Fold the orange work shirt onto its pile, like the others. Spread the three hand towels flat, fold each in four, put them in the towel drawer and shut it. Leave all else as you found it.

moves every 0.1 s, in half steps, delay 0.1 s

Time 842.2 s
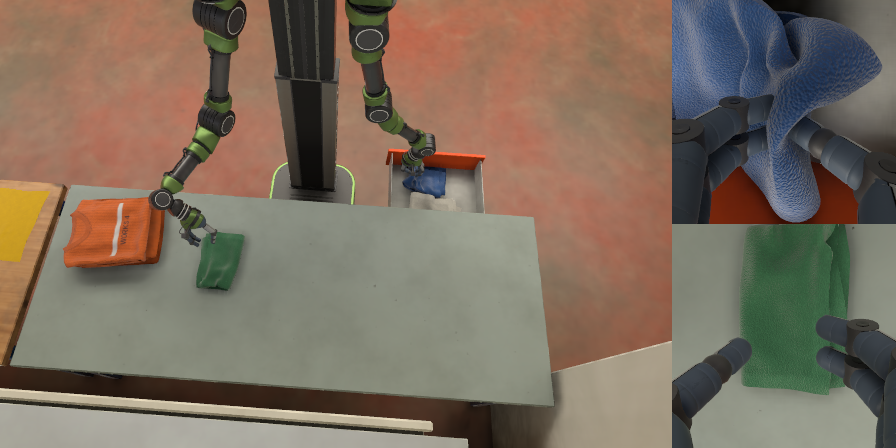C566 R385908410518593469402520502042t500470646i512529647m488529647e401844501 L600969523525597498404525507004t500510643i512489645m488489645e542850523

L533424498500498491500
L538426498499498490500
L542430498
L546434495498500495500
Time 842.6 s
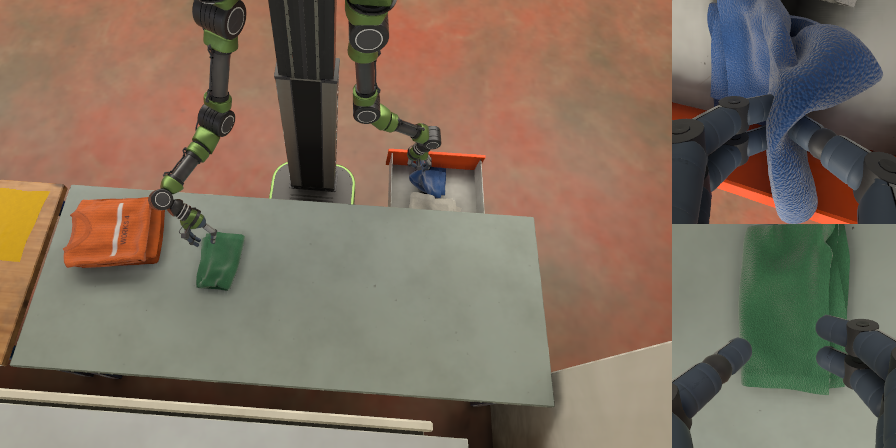C566 R385908410518593469402520502042t500470646i512529647m488529647e401844501 L606956522530595498405530507004t500510643i512489645m488489645e534851522

L552436497
L555438496
L557438497499500497500
L555438496
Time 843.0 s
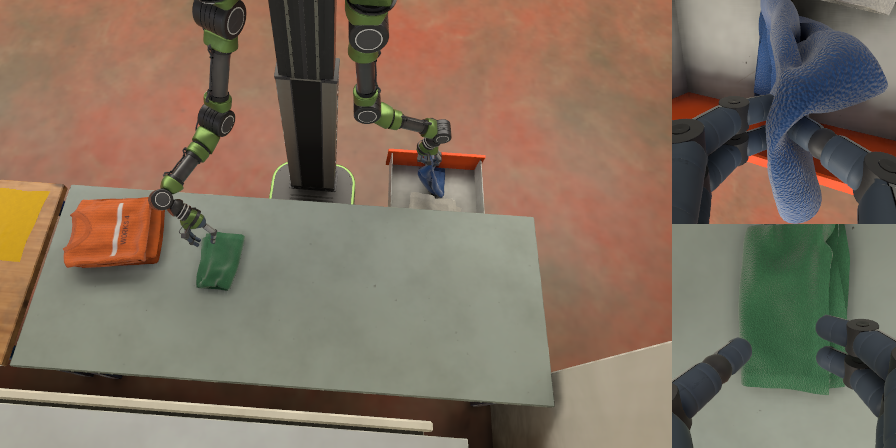C566 R385908410518593469402520502042t500470646i512529647m488529647e401844501 L616944521532595497405532507004t500510643i512488645m488488645e536851522

L555438496500500496500
L555438496
L557442497
L559446496
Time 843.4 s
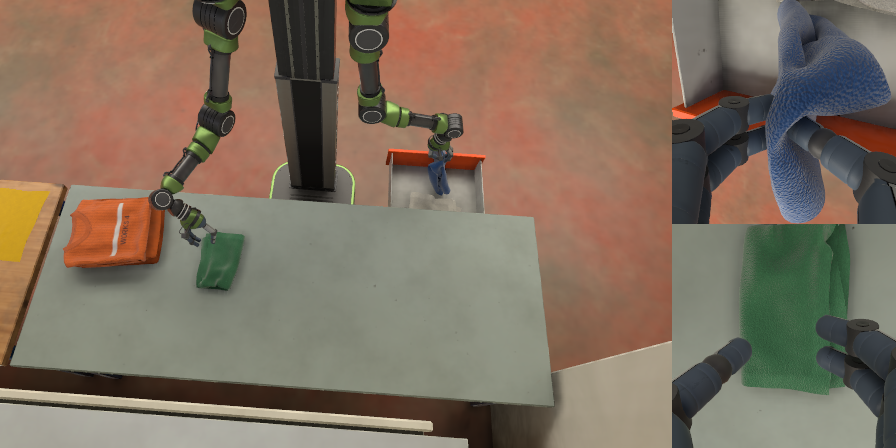C566 R385908410518593469402520502042t500470646i512529647m488529647e401844501 L626934520533594498406534507004t500509643i512488645m488488645e541850522

L568454496
L574462495
L575470496
L578476495
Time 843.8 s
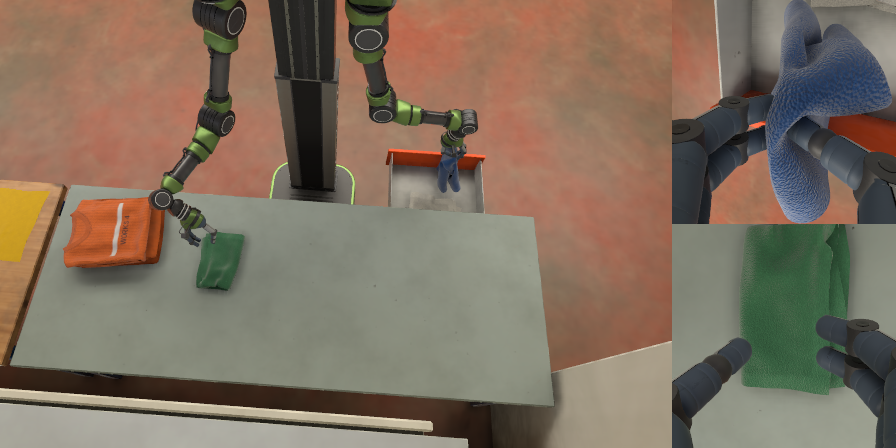C566 R385908410518593469402520502042t500470646i512529647m488529647e401844501 L638926519534594498406534507004t500509643i512488645m488488645e553848522

L578480495
L580482496
L580490496
L578500495
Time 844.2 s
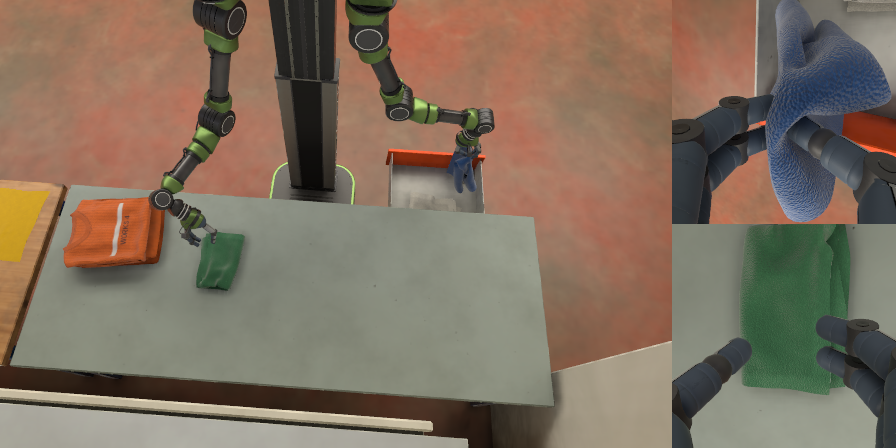C566 R385908410518593469402520502042t500470646i512529647m488529647e401844501 L653924517533594498406534507004t500509643i512488645m488488645e568843521

L564508496
L547512498
L525508500
hold
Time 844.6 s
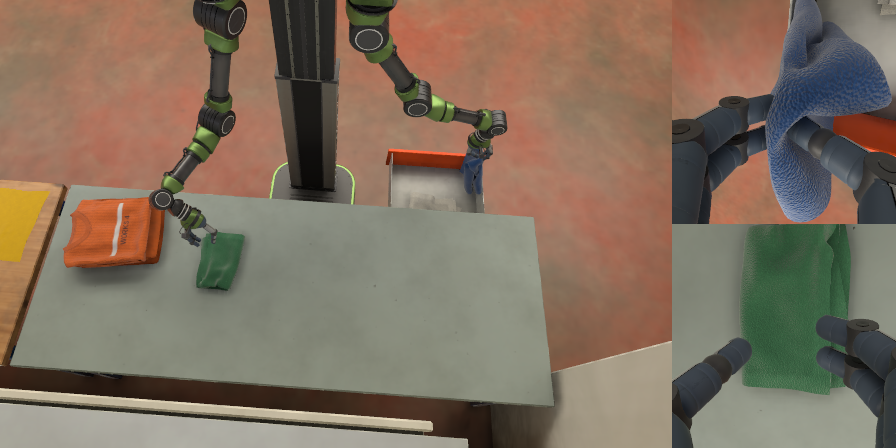C566 R386908410518593469402520502042t500470646i512529647m488529647e401844501 L663926516533594498406533507004t500509643i512488645m488488645e580836520

L499498502499500497500
hold
hold
Li500517492
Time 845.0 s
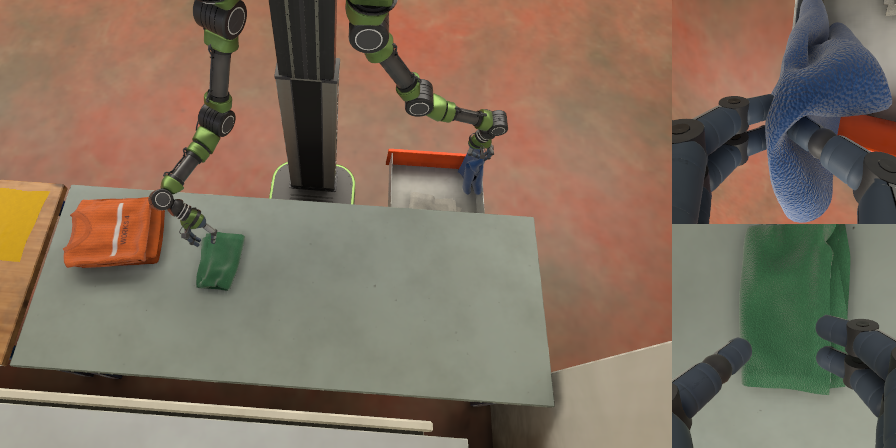C566 R385908410518593469402520502042t500470646i512529647m488529647e401844501 L663926516534594497406534507004t500509643i512488645m488488645e580836520

hold
hold
L499498502
hold
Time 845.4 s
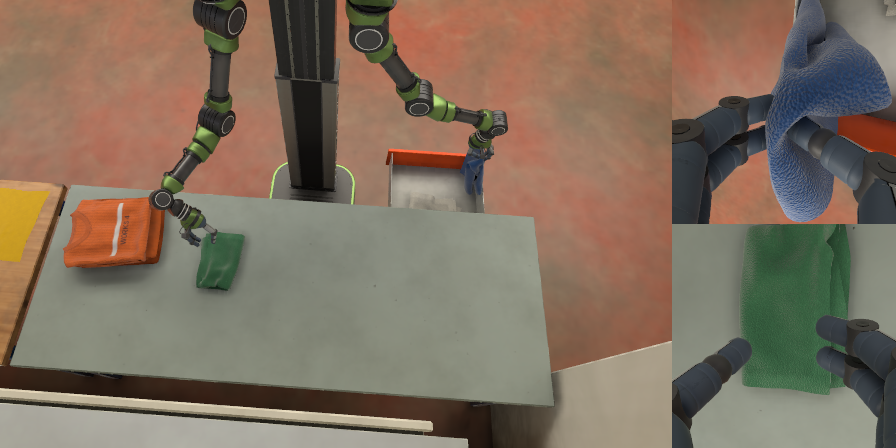C566 R386908410518593469402520502042t500470646i512529647m488529647e401844501 L663926516534594497406534507004t500509643i512488645m488488645e580836520

hold
hold
hold
hold
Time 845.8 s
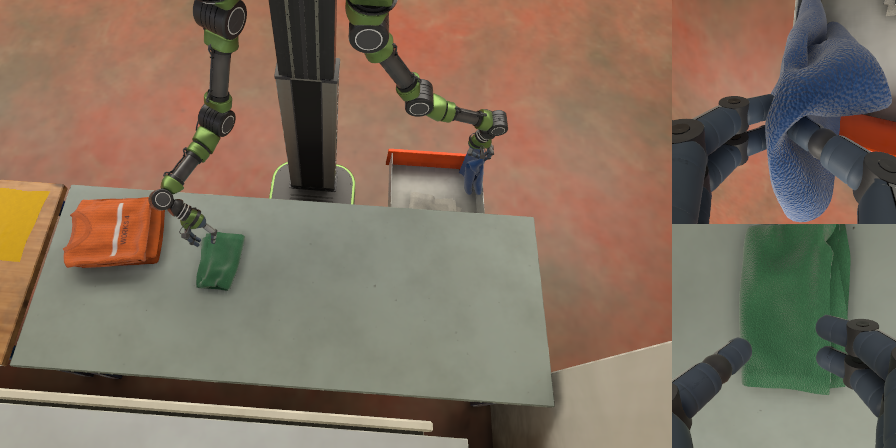C566 R385908410518593469402520502042t500470646i512529647m488529647e401844501 L663926516534594497406534507004t500509643i512488645m488488645e580836520

hold
hold
hold
hold
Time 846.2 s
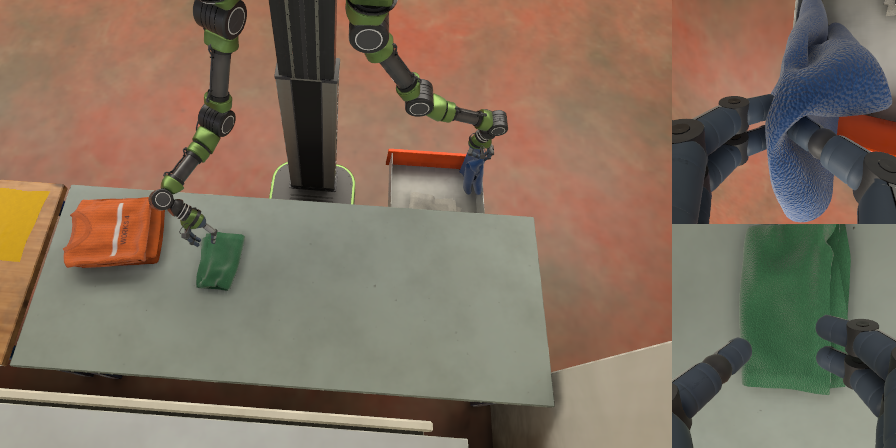C566 R386908410518593469402520502042t500470646i512529647m488529647e401844501 L663926516534594497406534507004t500509643i512488645m488488645e580836520

hold
hold
hold
hold
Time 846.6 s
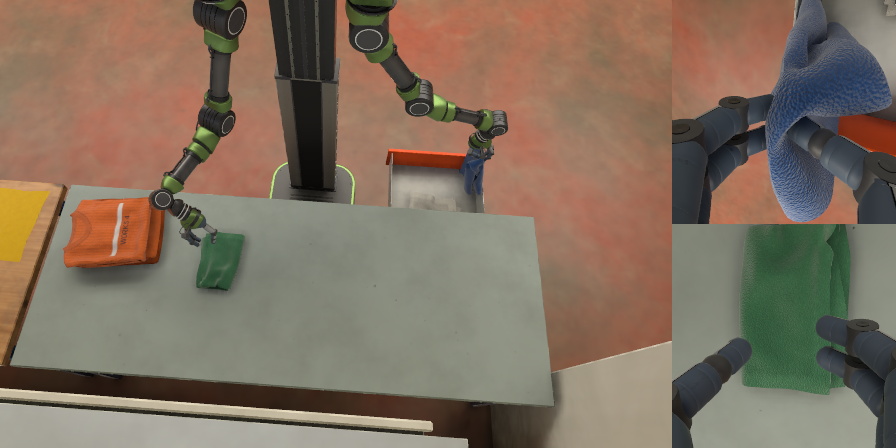C566 R385908410518593469402520502042t500470646i512529647m488529647e401844501 L663926516534594497406534507004t500509643i512488645m488488645e580836520

hold
L499500502
L499508502
L498516504
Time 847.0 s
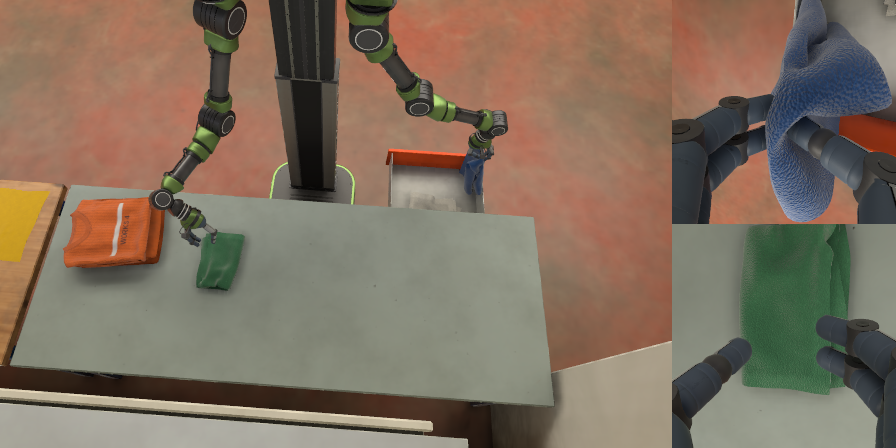C566 R385908410518593469402520502042t500470646i512529647m488529647e401844501 L663926516534594497406534507004t500509643i512488645m488488645e580836520

L494530503
L489538503
L477538504
L466532504501500498500
